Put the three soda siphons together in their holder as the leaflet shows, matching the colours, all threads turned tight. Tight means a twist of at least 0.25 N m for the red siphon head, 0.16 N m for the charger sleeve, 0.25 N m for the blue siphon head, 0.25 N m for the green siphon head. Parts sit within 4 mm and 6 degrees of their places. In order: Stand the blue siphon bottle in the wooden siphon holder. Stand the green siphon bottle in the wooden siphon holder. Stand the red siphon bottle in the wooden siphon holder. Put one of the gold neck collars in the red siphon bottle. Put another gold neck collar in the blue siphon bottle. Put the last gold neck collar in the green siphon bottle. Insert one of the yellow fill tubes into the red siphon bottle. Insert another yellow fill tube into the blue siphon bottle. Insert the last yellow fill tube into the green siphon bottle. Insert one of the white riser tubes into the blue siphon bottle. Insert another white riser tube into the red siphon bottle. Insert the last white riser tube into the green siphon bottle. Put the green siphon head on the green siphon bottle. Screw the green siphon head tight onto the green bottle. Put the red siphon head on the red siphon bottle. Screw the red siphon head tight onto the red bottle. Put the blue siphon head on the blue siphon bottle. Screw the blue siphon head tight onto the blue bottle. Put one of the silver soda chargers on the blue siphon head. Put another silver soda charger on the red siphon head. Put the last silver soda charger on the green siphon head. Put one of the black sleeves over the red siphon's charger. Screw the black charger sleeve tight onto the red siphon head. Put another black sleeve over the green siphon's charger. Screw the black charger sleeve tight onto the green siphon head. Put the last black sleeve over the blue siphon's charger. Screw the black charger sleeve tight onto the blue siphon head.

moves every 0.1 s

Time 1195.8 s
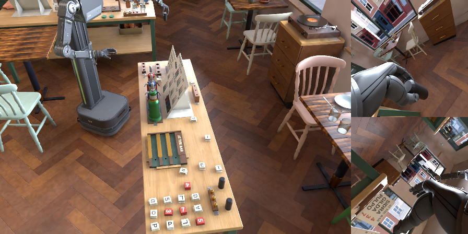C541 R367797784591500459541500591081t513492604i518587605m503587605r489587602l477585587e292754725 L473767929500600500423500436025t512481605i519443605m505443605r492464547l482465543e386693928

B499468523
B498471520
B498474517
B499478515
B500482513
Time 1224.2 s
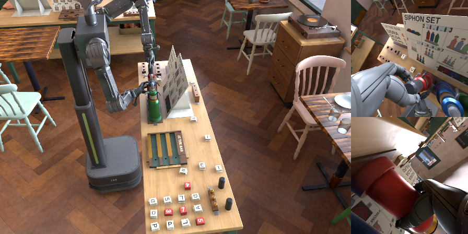C541 R458797668599500511489500599065t513501605i518578605m504579605r489579603l477579590e412758575 L458752668484588456473453416033t514483604i520438605m505437605r492465548l482466544e439654721

Rt501524499r500497500 L504500498499578499500t500478494i499511497m500512496
L503500497499580499500t500479494i499511498r500499499l500499499
L501499495499580500500
L500499495499581500500
L499499495499581501500e501513510
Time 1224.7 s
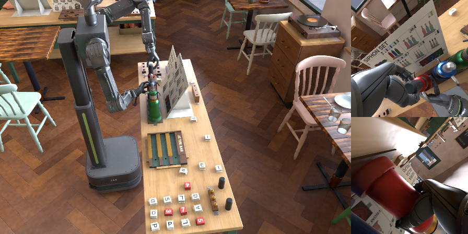C541 R458797668599500511489500599065t513501605i518578605m504579605r489580602l477579590e412758575 L459752668454588493413453484032t514482604i520438605m505437605r492464547l482465543e441664731

L498500496499581501500e502512507
L497500496499581501500e502513507
L496500497499581501500e503515505
L495500497500581501500e504517503
L495499498500581501500e504517502
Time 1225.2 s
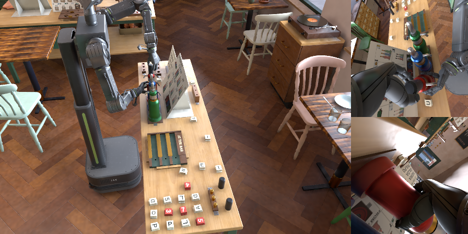C541 R458797668599500511489500599065t513501605i518578605m504579605r489580602l477579590e412758575 L458752668472588538447453571032t514482604i520438605m505437605r492464547l482465543e442668733

L495500499500581501500e505519500
L494500500500581501500t499480494m500513496e504517501
L494500501500581501500e504515499
L494500502501581500500e504511496
L495500503501581500500e504507493
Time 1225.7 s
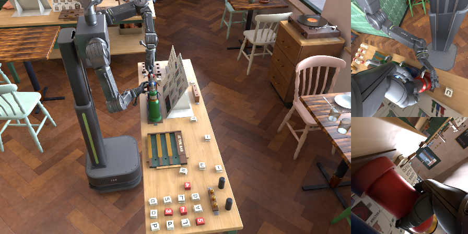C541 R458797668599500511489500599065t513501605i518578605m504579605r489580602l477579590e412758575 L458752668521589541539454579032t513482604i520438605m506436605r492464547l482465543e443675733

L496500504501581500500e503505494
L497500505501581500500e502502495
L498500505502581500500e502493491
L499500505502581499500e500481490
L500500505502575499500e499479491
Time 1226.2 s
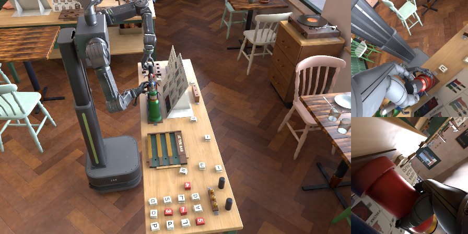C541 R459797668599500511489500599065t513501605i518578605m504579605r489580602l477579590e412758575 L458752668546589499589454501032t513482604i520438605m506436605r492464547l482465543e444674731

L500500504501566499500t500484496i499509498m499511497e499486494
L500499503501546499500t500494499i500503499m500504499
L500499502501526499500t501500500i500499500m500499500
Lt500501500i500499500m501498500
Lt500502500i500498500m500498500
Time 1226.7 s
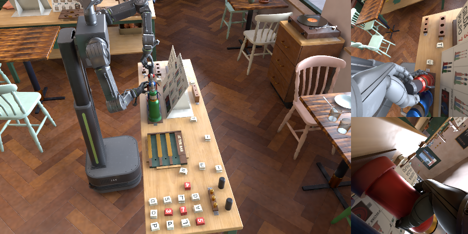C541 R459797668599500511489500599065t513501605i518578605m504579605r489580602l477579590e412758575 L458752668538589473573454450036t513484604i520436605m505435605r492464547l482465543e443671730

Lt500502500i500498500m500498500
Lt500503500i500497500m500497500
Lt500503500r500501501l500500501
L499500499500498500500t500503500m500499500r500502503
L498500498500485500500m500501500r500501505l501502504
L498500497500467500500l500501503
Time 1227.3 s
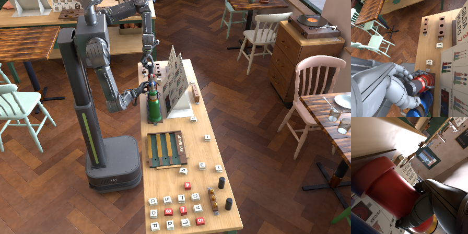C541 R458797668599500511489500599065t513501605i518578605m504579605r489580602l477579590e412758575 L458752668539588475574453452043t512488604i520433605m506432605r492466550l482466544e443671730

L498500497500448500500r500500502l500501504e500498497
L498499496500434500500r500500502l500501503
L499499495500425500500e499493496
L500499495500421500500r500500502e500500500
L501499496500420500500r500500502l501500501e499501504
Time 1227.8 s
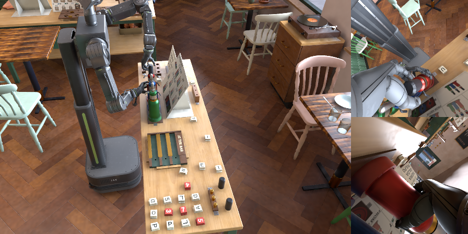C541 R458797668599500511489500599065t513501605i518578605m504579605r489580602l477579590e412758575 L458752668545588513585453524043t513489604i520433605m506433605r492466554l482467549e443669728

L502500496500419500500e498497505
L502500497500419500500
L502499497500419500500e497496505
L503499498500419500500
L503499499499419500500
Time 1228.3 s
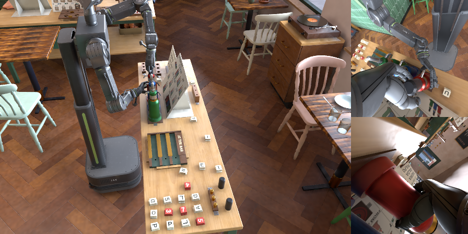C541 R458797668599500511489500599065t513501605i518578605m504579605r489580602l477579590e412758575 L458752668508588547516452586043t513489604i520432605m506433605r492466555l483467550e442668730

L503499500499419499500
L503499501500419499500e496491503
Rt501523499m499494500r501496500l502498500 L503500502500419499500
L503500503500419499500
Rl501500500 L502500504500419499500
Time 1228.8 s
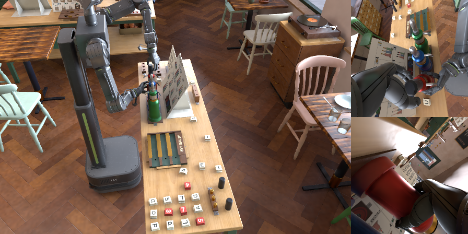C541 R458797668599500511489500599065t513501605i518578605m503579605r490579602l478579590e412758575 L458752668462588529430452553043t513489604i520432605m506433605r492466555l483467550e441664730

Rl500496502 L501499504500419499500e499498502
L500499504500419499500e500500500
Rl500499500 L499499504500419499500e500498498
L498500504500419499500e501499497
Rl501498501 L496499504500419499500e502506500
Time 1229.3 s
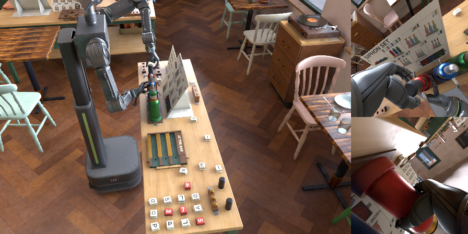C541 R458797668599500511489500599065t513501605i518578605m503579605r490579602l477579590e412758575 L458752668457588480421453462043t513489604i520432605m506433605r492466555l483467550e440663730

L496499503500419500500e503508499
L495500503500420500500t500498500i500502500m500502500e503505496
L495500502501432500500t500495500i500505500m500505500e502495489
L493501499501447501500m500505500e494458457
L495500499501459501500t500495500i500505500m500505500e483435430
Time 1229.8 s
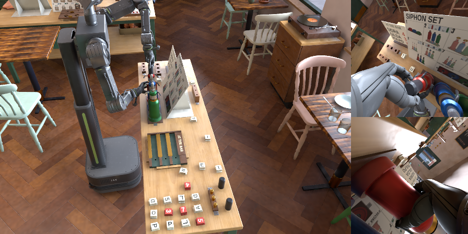C541 R458797668599500511489500599065t513501605i518578605m503579605r490579602l477579590e412758575 L458752668493588453489453413036t513485604i520436605m506437605r492466555l483467550e441661727

L499498500501468500500t500496500i500501500m500501500e479437428
L502497501501479498500t500497500i500502500m500502500
Lt501488498i499505499m499506498r500500499l500500499
L501499503500496499500t503480495i499510498m499510497r500500497l500500498
Lt503484496i499507498m500508497
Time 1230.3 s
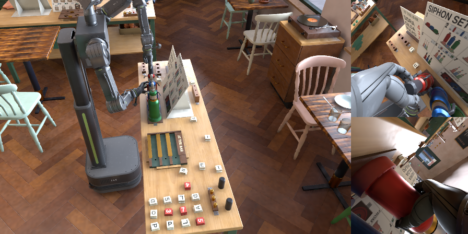C541 R459797668599500511489500599065t513501605i518578605m503579605r490579602l477579590e412758575 L458752668507588454513453413032t512483604i520438605m505437605r492466554l482467549e435645708

Lt503486497i499506499r500500498l501500498
Rm501494500r500496501l500499500 Lt502487497m500509497r500500498l501500498
Lr500500498
hold
Rr500497500l500495502 L500499500499508500500i499507499r500500498l500500498e502504508
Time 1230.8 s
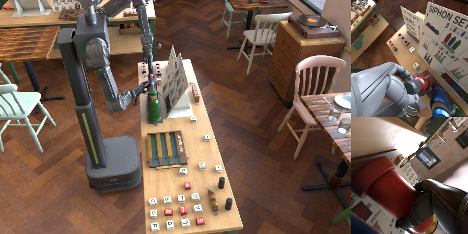C541 R459797668599500511489500599065t513501605i518578605m503579605r490580603l477579590e412758575 L458752668507589454514454412032t512482604i520438605m505437605r492466551l483467546e435645708

L500499500499524500500r500500498e507514525
L501499500499543500500t502486497r500500498e513530545
L503499499499560500500t501484496i499509498m500510497l500499499e516547561
Rr500496500l501500500 L504499499499571500500t500481495i499510498m500511497r499499499e514559566
L505499499499576499500t500480495e509553552
